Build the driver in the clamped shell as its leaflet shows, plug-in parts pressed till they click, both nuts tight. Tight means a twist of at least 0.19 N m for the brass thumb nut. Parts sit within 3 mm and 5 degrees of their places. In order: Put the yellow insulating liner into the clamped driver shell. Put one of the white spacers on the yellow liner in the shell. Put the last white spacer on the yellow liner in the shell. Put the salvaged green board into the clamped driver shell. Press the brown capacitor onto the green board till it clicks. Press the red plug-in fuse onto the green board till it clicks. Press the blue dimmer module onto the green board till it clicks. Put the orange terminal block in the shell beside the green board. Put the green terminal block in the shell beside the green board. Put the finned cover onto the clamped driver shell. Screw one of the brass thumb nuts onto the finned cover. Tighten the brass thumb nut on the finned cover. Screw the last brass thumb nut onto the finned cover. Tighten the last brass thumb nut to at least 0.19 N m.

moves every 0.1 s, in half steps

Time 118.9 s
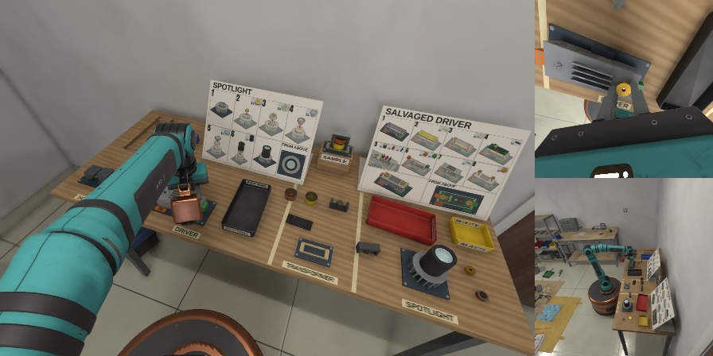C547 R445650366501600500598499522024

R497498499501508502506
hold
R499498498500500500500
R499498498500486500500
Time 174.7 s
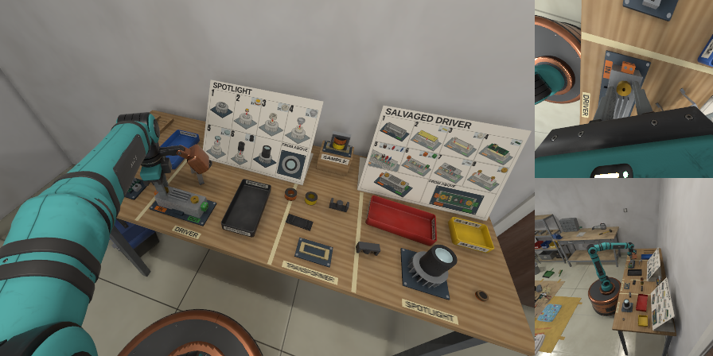C547 R418650375500600500474500597030

R499498498502368499500
R501498496502368499500
R501496496500368500500
R501498496500370500500
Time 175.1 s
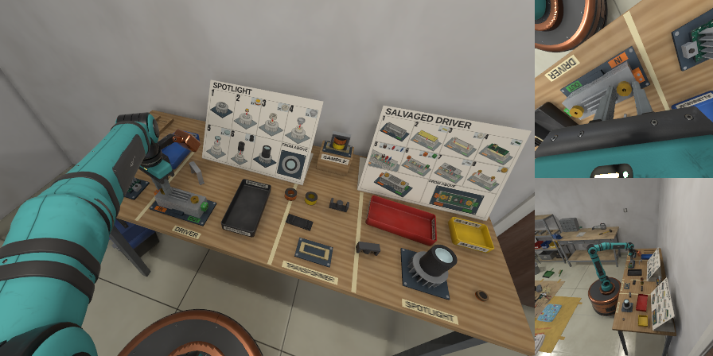C547 R418650374500600500412500548030

R499498498500370500500
R499498498500370500500
R501496497501368502500
R501496497501368502500
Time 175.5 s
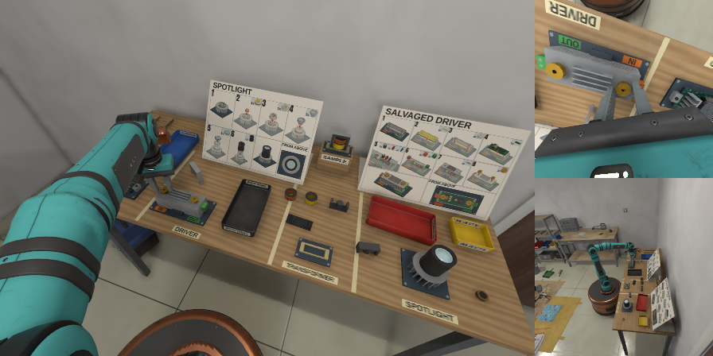C547 R418650375500600500405500470030

R501498497501368502500
R499498498500368500500
R499498498500368500500
R501498497500368500500
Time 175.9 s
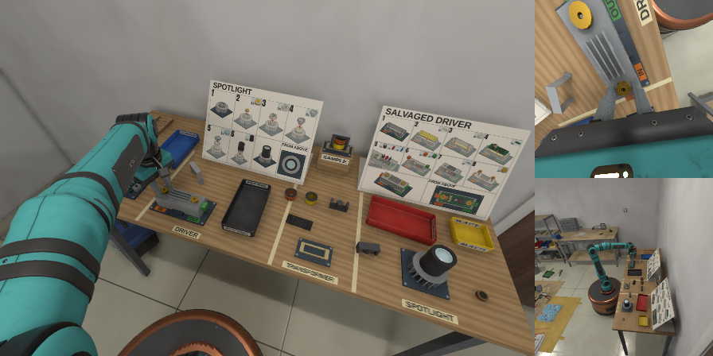C547 R418650375501600500456500410030

R501498497500370500500
R501498497500370500500
R499496498498370501500
R499496498498368501500
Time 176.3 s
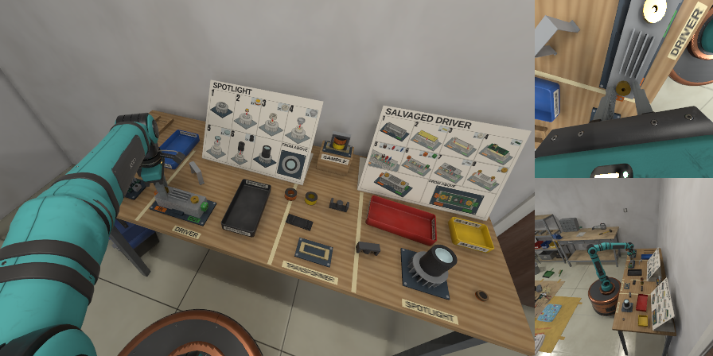C547 R418650374500600500534500406030

R499496498498368501500
R501498497500368500500
R501498497500368500500
R501498497500368500500
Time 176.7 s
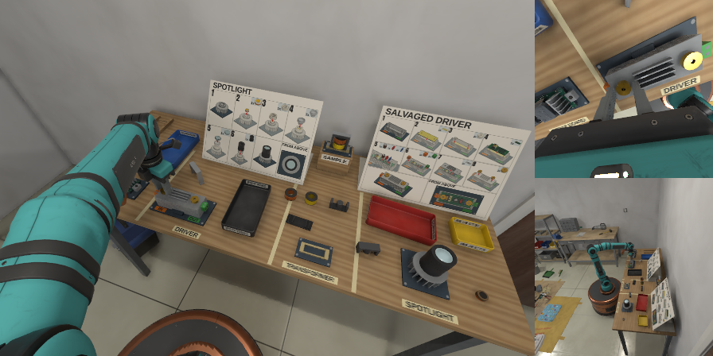C547 R418650374500600500592501460030

R499498498499378498500
R499498498499418498500
hold
R499498498500492500500
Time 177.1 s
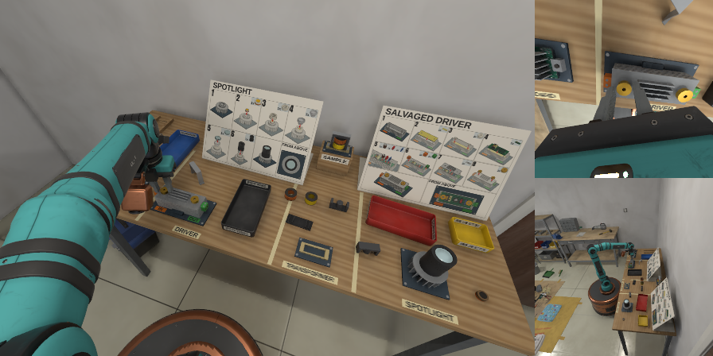C547 R418650375500600500600500505030

hold
hold
R501496497500500500470
hold
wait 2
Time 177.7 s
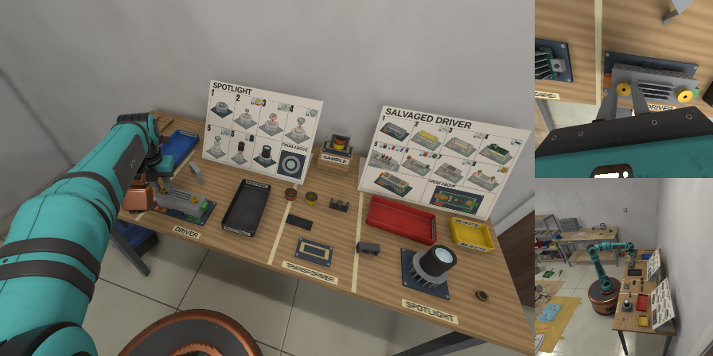C547 R418650375500600500600500505025

R499496498500510500500
R499496498500550500500
R499496498500592500500
R499496498500622500500
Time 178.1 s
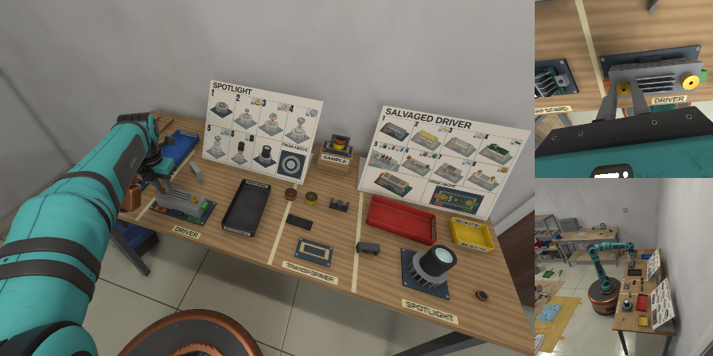C547 R418650375500600500596500471025

R499496498502630499500
R499496498502632499500
R499496498502632499500
R499496498501632502500
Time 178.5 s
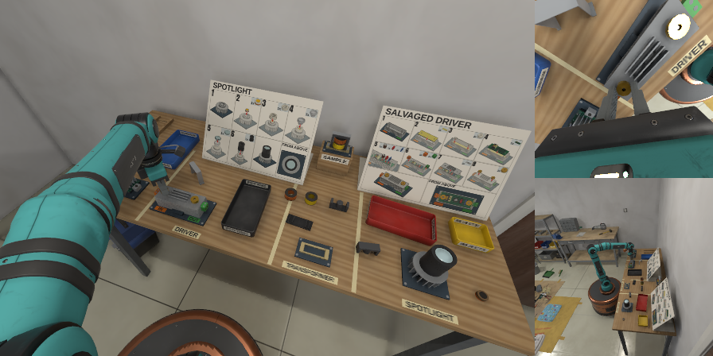C547 R418650375501600500546500411025

R499496498501632502500
R501496497501632502500
R501496497500632500500
R501496497500632500500
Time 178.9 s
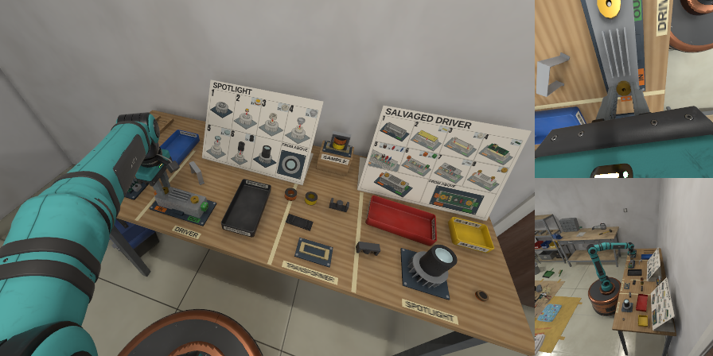C547 R418650375500600500467500406025

R501496497500632500500
R499496498502630499500
R499496498502630499500
R499496498500632500500
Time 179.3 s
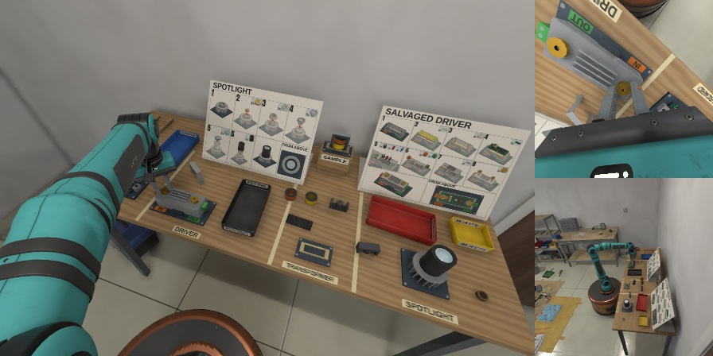C547 R418650375500600500409500458025

R501496497500632500500
R501496497500632500500
R501496497500632500500
R501496497500632500500
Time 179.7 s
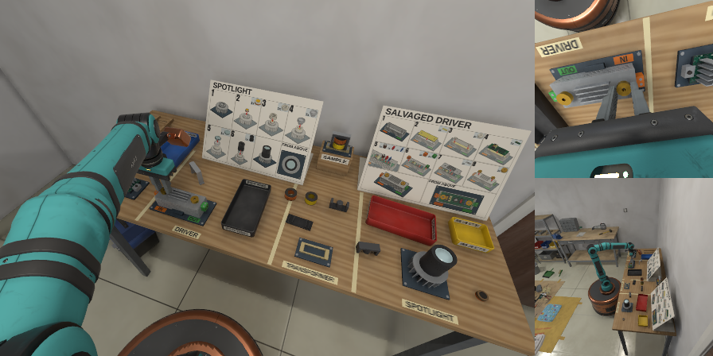C547 R418650375500600500407500537025

R499496496500632500500
R499496496500630500500
R499496496500630500500
R499496498500632500500
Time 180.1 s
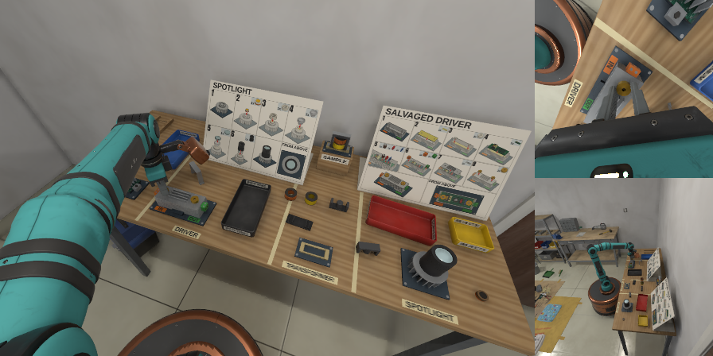C547 R418650375500600500462500593025

R499496498500632500500
R499496498500632500500
R499496498500632500500
R499496498500632500500
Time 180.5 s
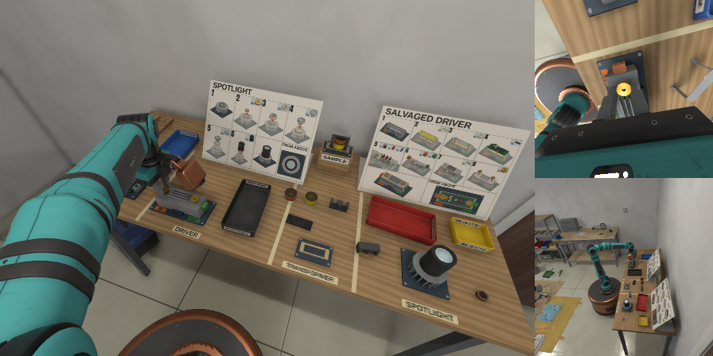C547 R418650375500600500541500591025

R499496498500632500500
R499496498501630502500
R499496498501598502500
R499496498501556502510
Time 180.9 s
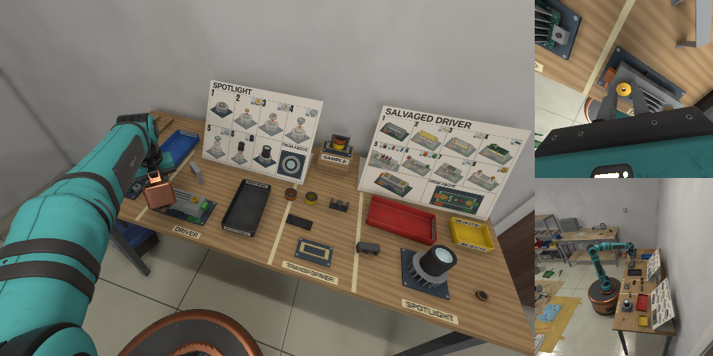C547 R418650375500600500591500542025

R499496498500518500505
R501498497500502500500
R501498497500470500500
R501498496500432500500
